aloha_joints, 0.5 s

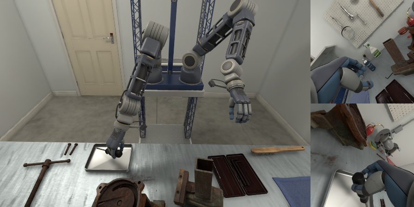R joints -8 51 -25 98 -24 2 52, 787 -266 90, -3 -4 -100, 85 -53 -1, 16, tips 13 19 104, 12 59 106, 5 37 56, -9 35 50. L joints 57 34 57 122 19 -26 -38, 757 203 270, 42 -7 -90, -90 -9 -42, 30, tips 13 -18 105, 18 -61 105, 3 -60 105, -10 -61 102. Torso joints 672. Camera 1237 -97 667, -82 -1 -57, -2 100 0
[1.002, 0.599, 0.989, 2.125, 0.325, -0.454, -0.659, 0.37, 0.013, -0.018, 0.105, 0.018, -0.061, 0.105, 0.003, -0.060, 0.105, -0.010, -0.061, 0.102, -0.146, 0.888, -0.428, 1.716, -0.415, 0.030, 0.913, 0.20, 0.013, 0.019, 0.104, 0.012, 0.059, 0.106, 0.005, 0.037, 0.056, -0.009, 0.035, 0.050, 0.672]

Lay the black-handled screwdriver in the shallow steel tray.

[1.002, 0.599, 0.989, 2.125, 0.325, -0.455, -0.659, 0.38, 0.013, -0.018, 0.104, 0.018, -0.061, 0.105, 0.004, -0.060, 0.105, -0.010, -0.062, 0.102, -0.154, 1.018, -0.430, 1.680, -0.356, -0.081, 0.945, 0.02, 0.013, 0.024, 0.103, 0.013, 0.053, 0.105, 0.005, 0.037, 0.056, -0.009, 0.035, 0.050, 0.672]
